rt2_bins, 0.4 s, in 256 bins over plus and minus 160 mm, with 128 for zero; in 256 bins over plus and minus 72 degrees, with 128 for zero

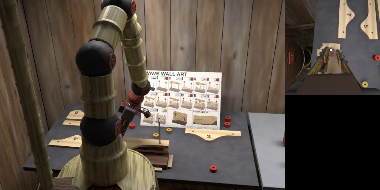R 415 -13 122, 4 43 -90, 99 -11 0, 27. Camera -888 -145 1015, 88 1 -47, -2 -100 -4

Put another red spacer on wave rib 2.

0 128 128 127 128 128 128 166
